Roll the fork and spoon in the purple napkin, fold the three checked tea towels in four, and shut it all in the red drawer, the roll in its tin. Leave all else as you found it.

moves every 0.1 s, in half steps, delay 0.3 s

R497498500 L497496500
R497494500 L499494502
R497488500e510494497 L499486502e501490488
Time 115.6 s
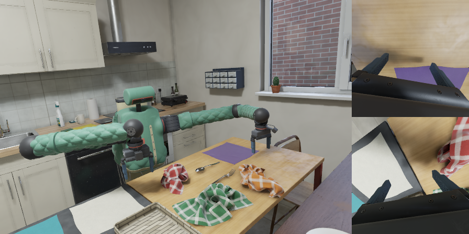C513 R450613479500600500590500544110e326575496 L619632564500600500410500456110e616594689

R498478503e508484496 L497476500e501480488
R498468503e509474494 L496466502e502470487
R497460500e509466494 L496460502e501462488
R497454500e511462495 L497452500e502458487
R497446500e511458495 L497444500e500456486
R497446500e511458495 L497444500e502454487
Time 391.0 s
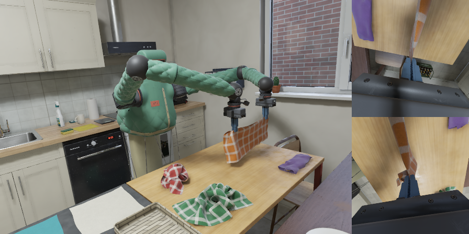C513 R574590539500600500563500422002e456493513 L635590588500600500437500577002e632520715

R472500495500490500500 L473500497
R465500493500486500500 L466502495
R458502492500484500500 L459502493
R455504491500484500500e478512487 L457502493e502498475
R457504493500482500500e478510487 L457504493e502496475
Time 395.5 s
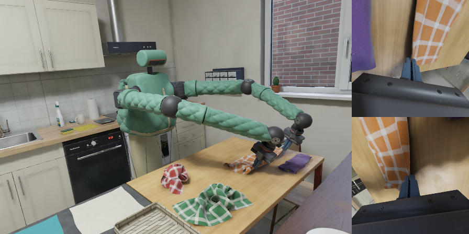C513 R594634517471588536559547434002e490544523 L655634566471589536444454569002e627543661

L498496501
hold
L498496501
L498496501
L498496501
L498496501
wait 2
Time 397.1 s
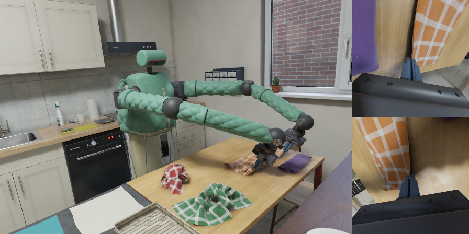C513 R595635515470588536558547434002e492546525 L656635565471588537444453568002e626545658

R497496500500500500510 L496494501499500498510
L497494500
R497496500500500500510 L500494500500500500510
hold
R497494500499500498500 L497494500
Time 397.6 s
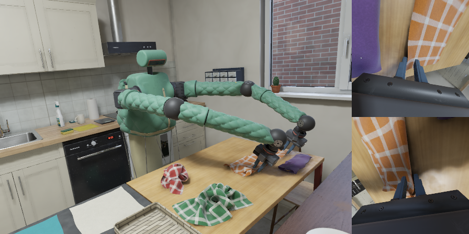C513 R595636515470588536558547434019e493547526 L656636564470588537444452568019e625546657

R499488498497500497500 L499488498497500497500
R497480497496500495504 L500480497496500495504e490504474
R499476496496500495500 L500474497496498495500e492502473
R499476496495500497500 L499474496496498495500e490500477
R499480496495500497500 L499478496496498495500e492508478
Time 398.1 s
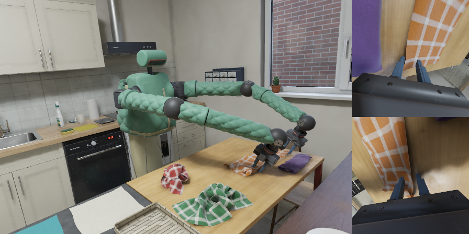C513 R596635514470589536559546434030e493546526 L657635564470588536444453568030e626545657

R500476494496500495505 L500476494496498495505
R499480496496500495500 L500478494496500495500
R499478496496500495500 L500476494495500494500
R499476496493500495500 L499476496495498494500
R499476496493500495505 L500476497496498495505
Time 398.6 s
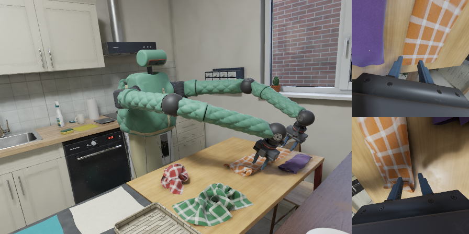C513 R597630513474591532560541432039e491541524 L657630562473591533441458569039e626541659

R500476497496500495500 L500476497496498495500
R499476496496500495500 L497476497496496495504
R487476498493500495500 L483476496496486493500
R473474500492500494505 L468472496495474488504e500486500
R466472501491500492500 L458470497497468487500e500482506
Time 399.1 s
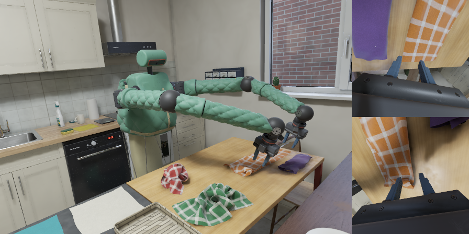C513 R597625512477593527562536430044e489536522 L658625561477593528439464570044e627538662

R466470501492500491500 L457468500497468487504
R469470501492500491500 L458472497497468487500
R470472499491500492505e485480492 L462472499497468487505
R472474501492500494500 L460474497495468488500
R470472502492500494503 L460472497495468488504
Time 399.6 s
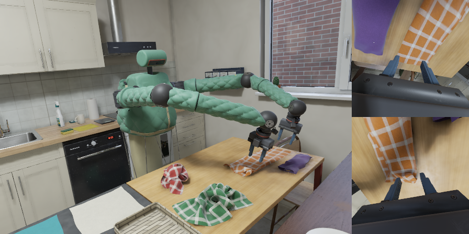C513 R592618511483596520564526428049e479527516 L651618560481596520421473556056e629531669

R469470501491500492500 L460470497497466487500
R469470501491500492500 L458470497497468487504e496482495
R467472499491500492500 L458470497497468487500e495478494
R469472501492500494504 L459472499496468490504
R469476498495500494500 L462482499498466491500
